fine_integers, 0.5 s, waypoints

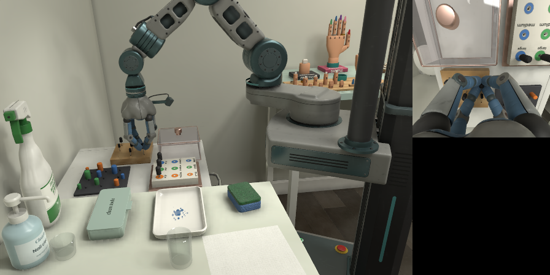R 558 163 62, 0 0 -100, 30 95 0, 8, tips 0 -12 158, 13 0 158, 0 15 158, -14 0 158. Base. Camera -20 951 485, 38 -84 -40, -92 -39 -4
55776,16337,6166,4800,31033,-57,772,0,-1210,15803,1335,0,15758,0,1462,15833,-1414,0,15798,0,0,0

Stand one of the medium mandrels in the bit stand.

50424,19624,12554,4674,31027,-30,0,0,-131,15165,-210,0,14874,0,-251,14879,195,0,14866,2,0,0
